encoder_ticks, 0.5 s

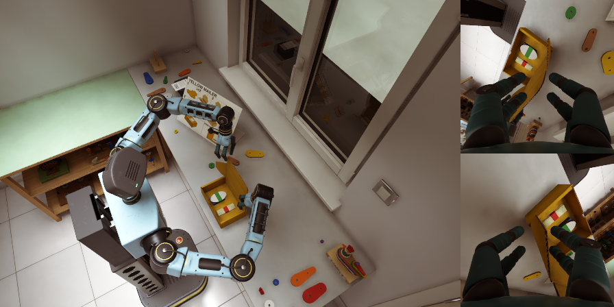R joints 76 40 -75 90 95 -89 -91, 492 -129 924, -13 26 -96, -74 61 27, 39, tips 19 -28 131, 19 28 131, -19 28 131, -19 -28 131. L joints 112 32 -103 82 -58 88 79, 501 109 1050, -13 -21 -97, 84 50 -22, 34, tips 18 25 131, 19 -25 131, -19 -25 131, -19 24 131. Torso joints 673. Base. Camera 150 -582 2197, 27 49 -83, 88 -48 0
2910,2504,1194,3067,3127,1034,1009,39,19,-28,131,19,28,131,-19,28,131,-19,-28,131,3318,2417,879,2976,1383,3051,2947,34,18,25,131,19,-25,131,-19,-25,131,-19,24,131,673,0,0,2048

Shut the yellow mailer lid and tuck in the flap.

2910,2504,1194,3068,3127,1034,1010,41,19,-28,131,19,29,130,-19,28,131,-19,-28,131,3329,2238,902,2864,1333,3097,2794,35,18,25,131,19,-26,130,-19,-25,131,-19,25,131,673,0,0,2048
